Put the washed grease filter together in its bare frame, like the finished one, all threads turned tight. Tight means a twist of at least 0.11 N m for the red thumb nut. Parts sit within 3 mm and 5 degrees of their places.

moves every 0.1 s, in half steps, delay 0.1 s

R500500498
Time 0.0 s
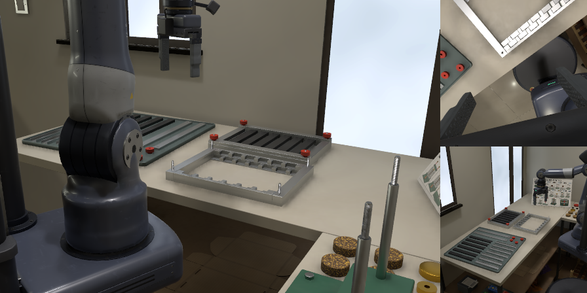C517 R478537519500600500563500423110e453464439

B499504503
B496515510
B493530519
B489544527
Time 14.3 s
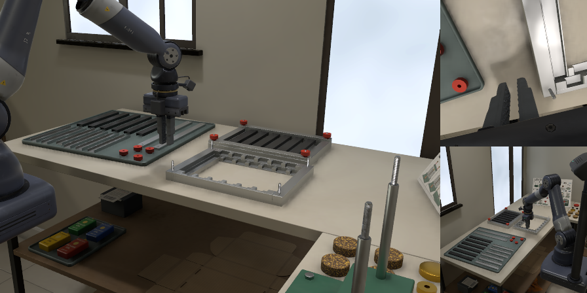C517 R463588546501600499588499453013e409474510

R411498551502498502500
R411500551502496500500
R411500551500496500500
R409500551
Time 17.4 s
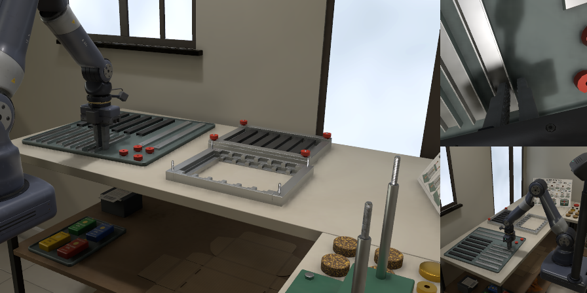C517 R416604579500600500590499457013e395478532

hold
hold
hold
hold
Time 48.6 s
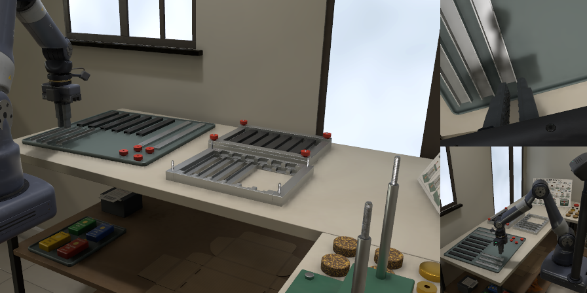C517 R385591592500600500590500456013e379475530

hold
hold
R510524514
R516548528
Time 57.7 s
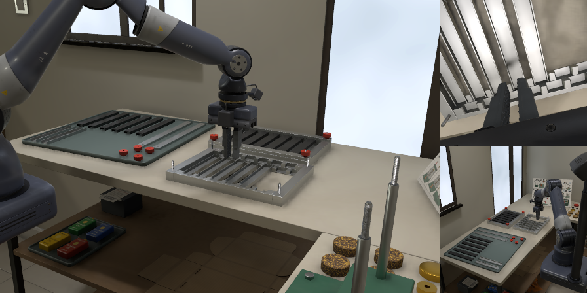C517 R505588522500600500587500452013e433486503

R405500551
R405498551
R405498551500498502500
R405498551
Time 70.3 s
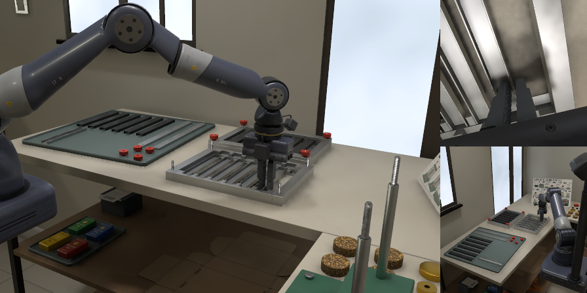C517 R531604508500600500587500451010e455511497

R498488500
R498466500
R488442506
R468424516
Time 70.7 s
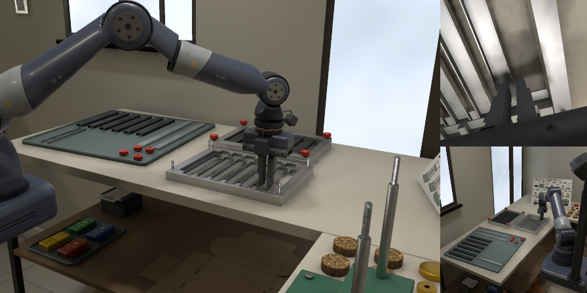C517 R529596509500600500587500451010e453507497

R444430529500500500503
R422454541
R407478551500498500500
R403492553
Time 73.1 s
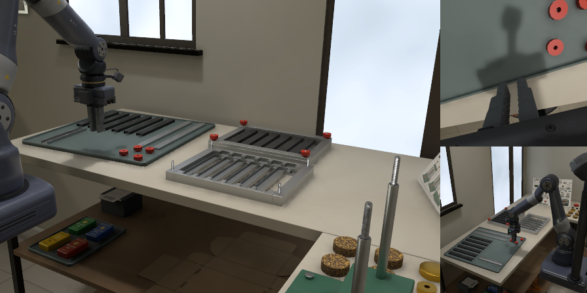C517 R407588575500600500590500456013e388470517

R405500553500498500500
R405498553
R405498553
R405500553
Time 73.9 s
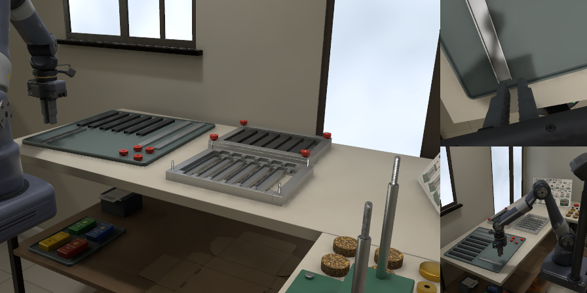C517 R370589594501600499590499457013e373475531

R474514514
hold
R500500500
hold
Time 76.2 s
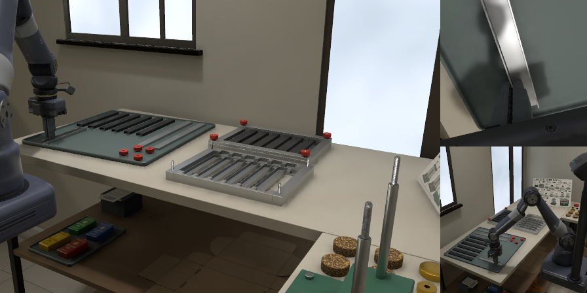C517 R370604601500600500590500457001e373484543

hold
hold
R502478498
R506454496
R522434486
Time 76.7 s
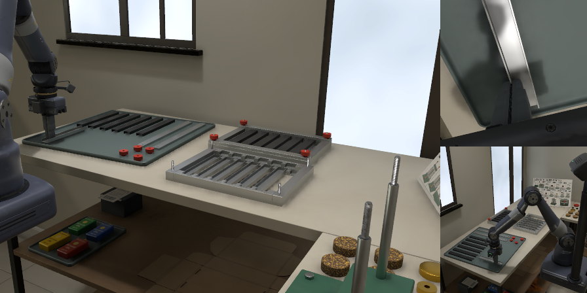C517 R370599600500600500590500457001e373482540

R542430474
R566446459
R583470449500502500500
R593486443
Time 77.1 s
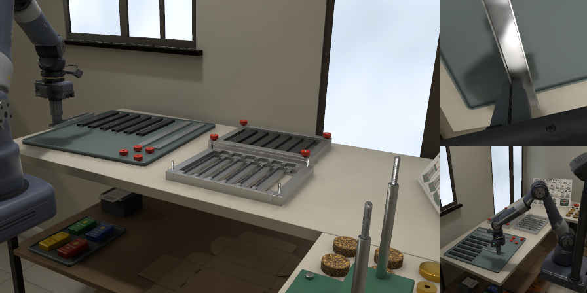C517 R383588593500600500590500457001e379475529

R595494443
R593498443
R593500445
R593500443500502500500
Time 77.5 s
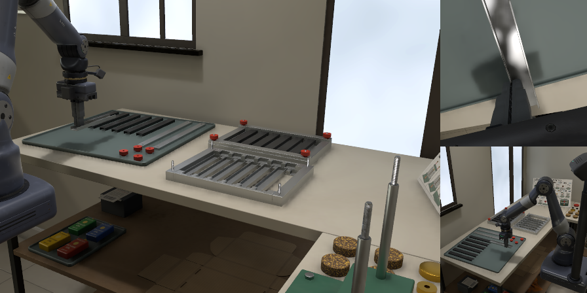C517 R403588581500600500590500457001e386472522

R593500443
R593498443
R593500445
R595500445498502498500
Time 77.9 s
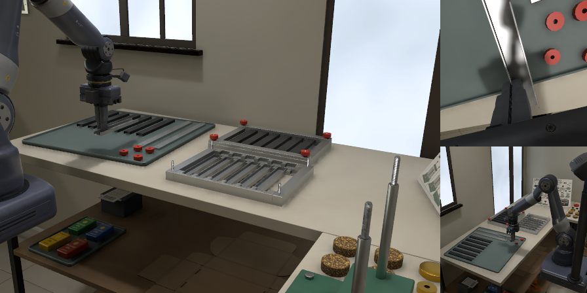C517 R423588570499600500590501456001e393471516

R595500445
R593500445
R591500445
R593498445500502500500
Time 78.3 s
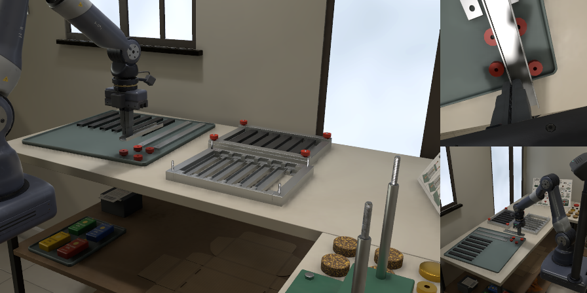C517 R444588558500600500589500455001e401472513

R595498445
R595500445
R593500443500502498500
R593500443
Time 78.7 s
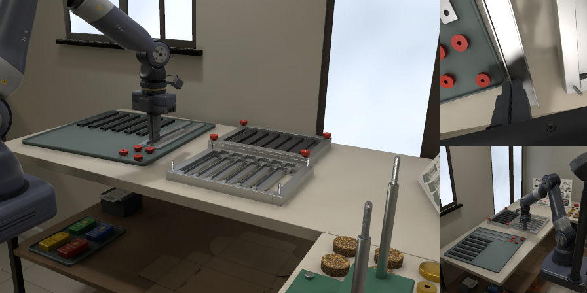C517 R467588545499600500588501453001e411474510

R593498445
R593500447
R593500445500502498500
R591500445
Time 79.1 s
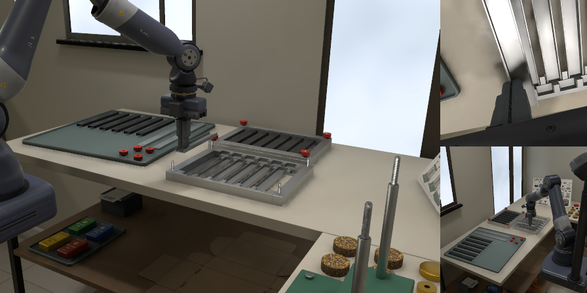C517 R487588533500600500588500453001e422479507

R593498445
R593498445
R593500445500502500500
R591500445
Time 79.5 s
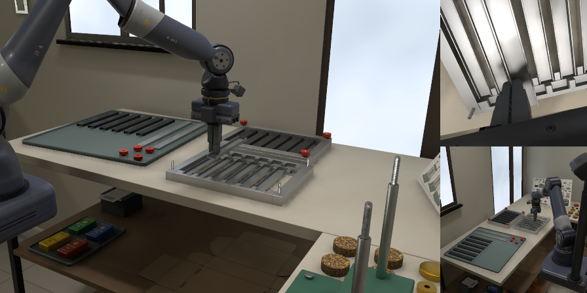C517 R505588523499600500588501452001e434487503

R593500445
R593500445
R591506447500502498500
R579520451
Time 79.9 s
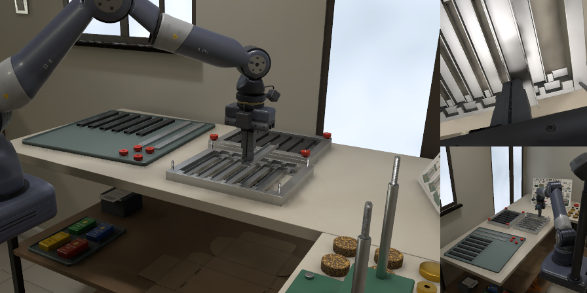C517 R525588511499600500587501452001e447500498

R564534461
R540540476
R518538490
R502520498
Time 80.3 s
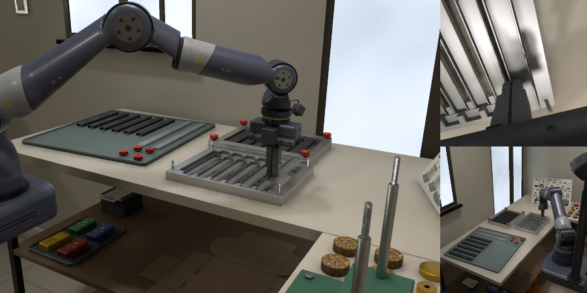C517 R535596506499600500587501451001e455511496

R498506500
hold
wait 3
R494496502
hold
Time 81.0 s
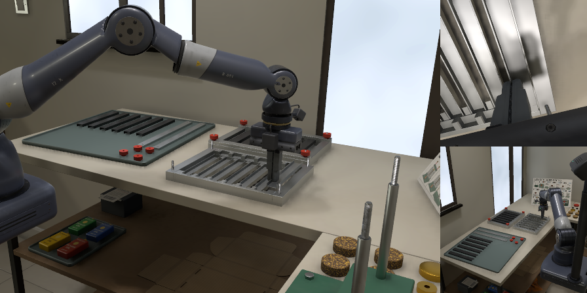C517 R535597506500600500587500451001e455511496

hold
hold
R498500500
R498504500
R496506500
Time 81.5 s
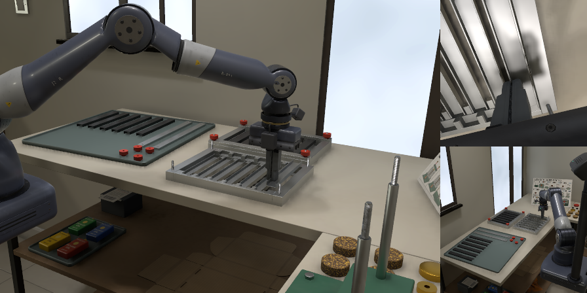C517 R534598506500600500587500451001e455511496

R496508500
R498508500
R498510500
R498510500
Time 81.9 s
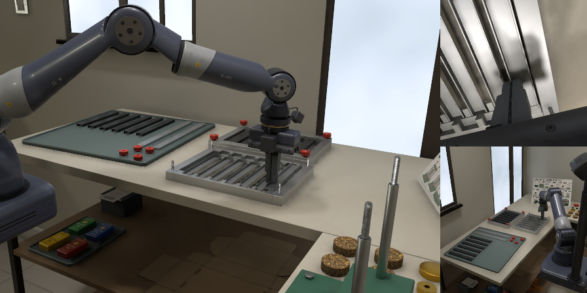C517 R534600506500600500587500451001e456512496

R498510500
R498510500
R498510500
R498510500
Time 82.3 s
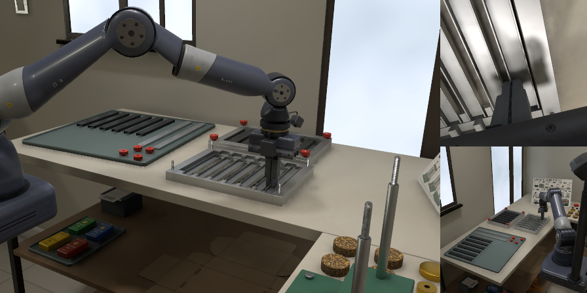C517 R534602506500600500587500451001e456513496

R496512500
R498508500
hold
hold
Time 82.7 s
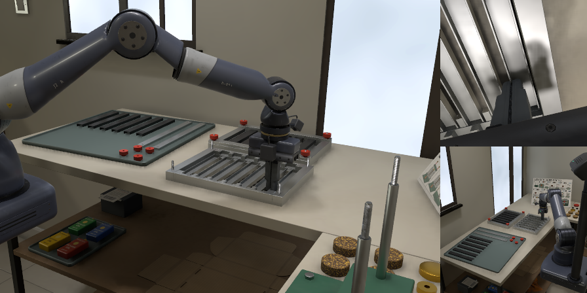C517 R534604506500600500587500451001e456514496

R498500500500500500510
R498500500500500500507
hold
hold
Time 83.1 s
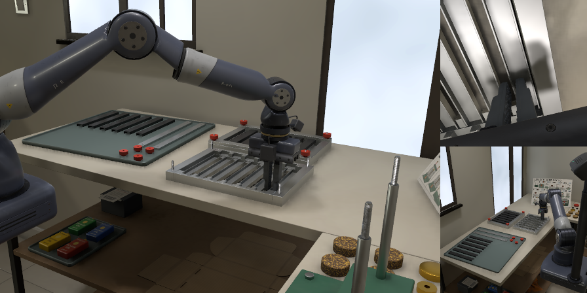C517 R534604506500600500587500451006e456514496

R496494500
R496474502
R494452504
R482432516
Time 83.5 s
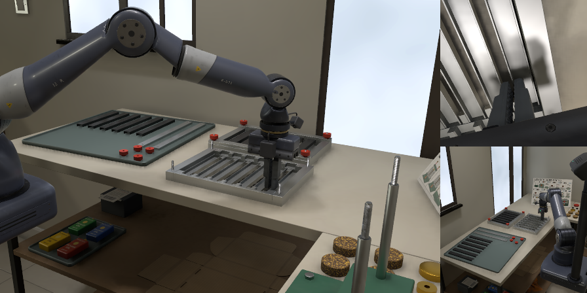C517 R533598507500600500587500451006e455511496

R466426532500500500529
R443444551
R427468565500498500500
R419486571
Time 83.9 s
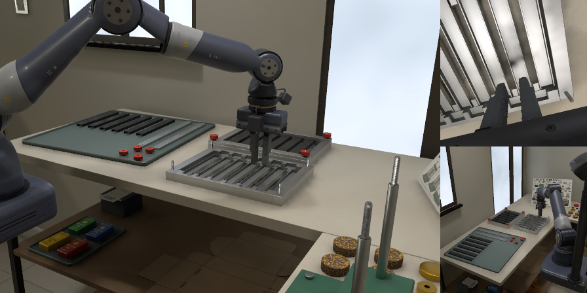C517 R523588516500600500588500452026e446498500

R419494573
R419498573500498500500
R419498573
R419498571
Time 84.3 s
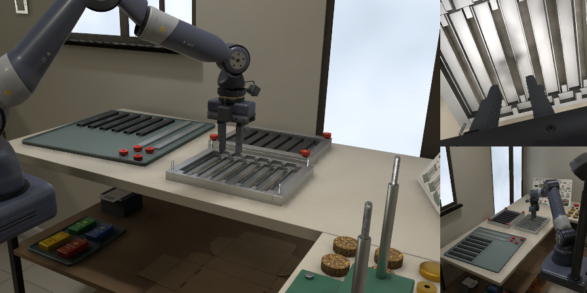C517 R506588532501600500588499453035e435489507

R419498573500498502500
R421498573
R421500571
R419498573500498500500
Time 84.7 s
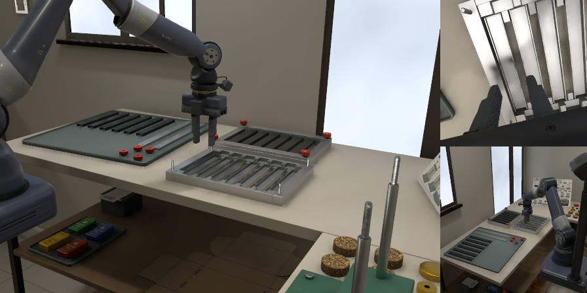C517 R486588550500600499589500453035e426484513

R419498573
R421498573502498500500
R421500571
R421498571
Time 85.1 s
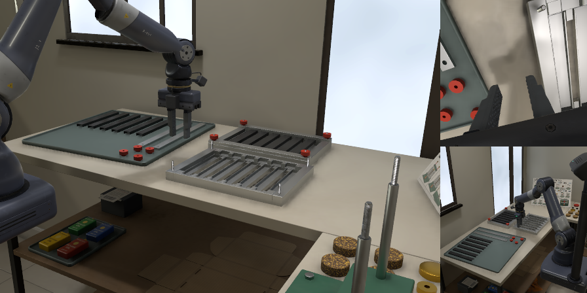C517 R471588563500600500589500455035e417481520

R421498573500498500500
R421500571
R421500571500498502500
R421498571
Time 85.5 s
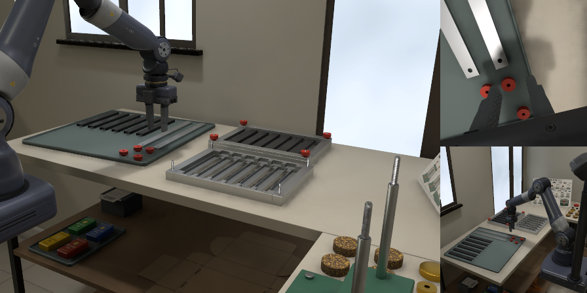C517 R451588581500600499590500456035e409480526

R421498573502498500500
R421500571502498500500
R421500571
R423498571500498500500
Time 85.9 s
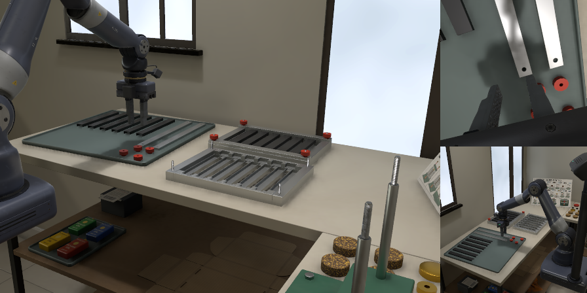C517 R434588597500600500590500457035e402482534

R421498571
R421500573
R423498571502498502500
R421498571
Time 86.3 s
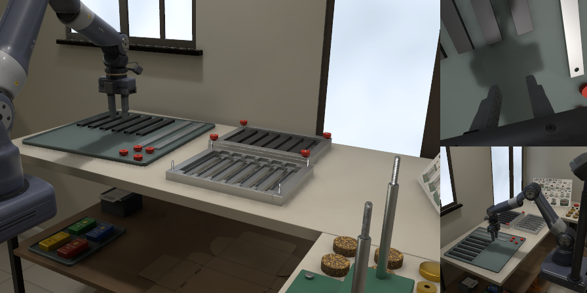C517 R419588611500600500591500458035e395486542

R421498571
R421500571500498500500
R421500571
R423500571
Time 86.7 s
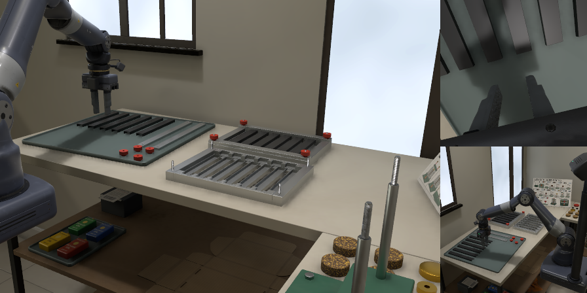C517 R402588627500600499591499459035e388493552

R425500569502498500500
R429502565
R437506557
R456512542
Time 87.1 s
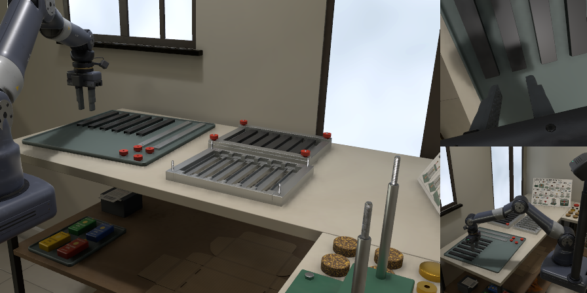C517 R386589641500600499592499460035e380503561

R474514524
R488508510
R496502500
hold
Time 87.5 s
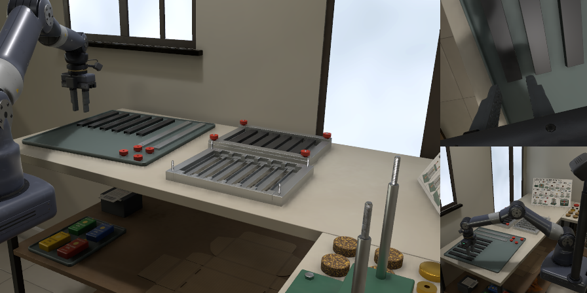C517 R382591644500600500592500460035e379507564

hold
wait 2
R504498496
hold
R504498496
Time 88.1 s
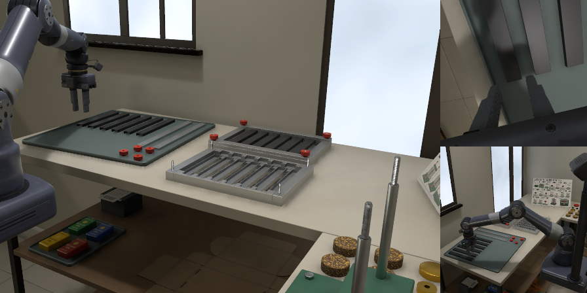C517 R383591644500600500592500460035e379507563

hold
hold
hold
R506508512
R512522524500502500500
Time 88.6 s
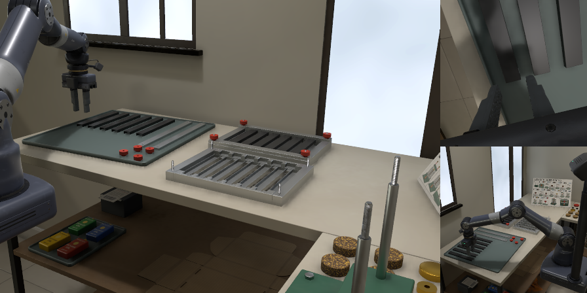C517 R384592646500600500592500460035e379509564

R512538526500504500500
R510544520500504500500
R506540510
R502532502
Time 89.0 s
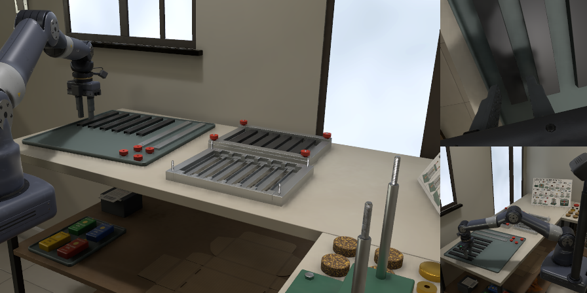C517 R385601650500600499591500458035e380518569

R500520496
R500510496
R500502498
hold
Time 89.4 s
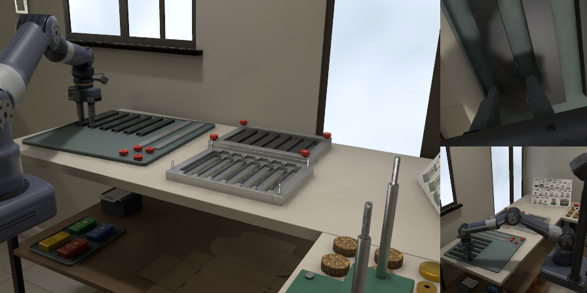C517 R385604650500600500591500458035e380519570

hold
R500498498500500502465
hold
hold
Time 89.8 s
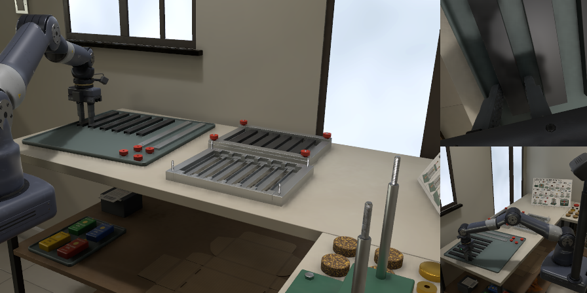C517 R385604650499600499591500458026e380520570

hold
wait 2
R502474496
R506450492
R518430476
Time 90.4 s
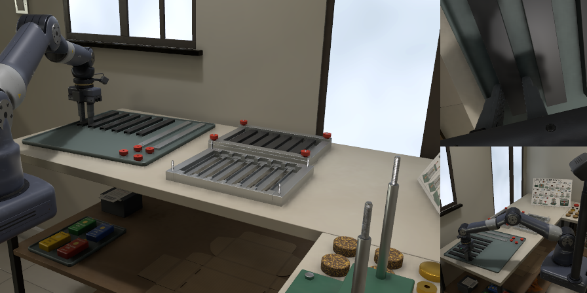C517 R385601650499600499591500458025e381517569

R532428458
R551444439500502500500
R563470421
R569488413
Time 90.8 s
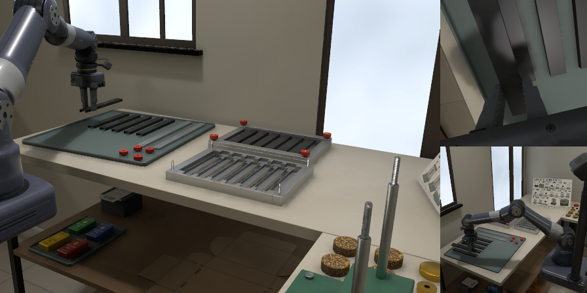C517 R394588640499600500590500457025e385501559

R569494413
R569498413500502498500
R571496413
R571496413500502500500
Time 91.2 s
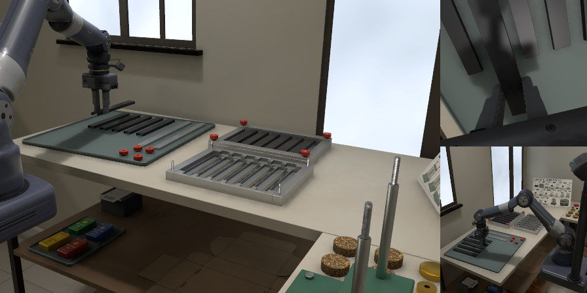C517 R411588619500600500590500456025e392489547

R569498411
R569498411
R569498413500502500500
R571498413
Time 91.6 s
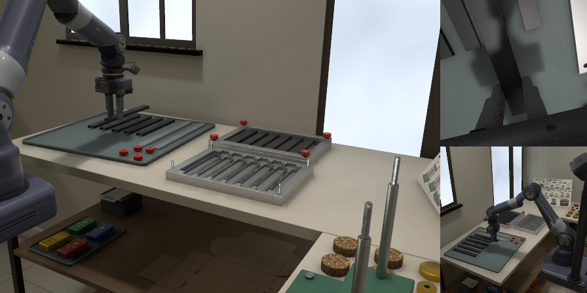C517 R426588601499600500589501455025e398482536

R571498413
R569498413498502498500
R569498415
R569498413500502500500
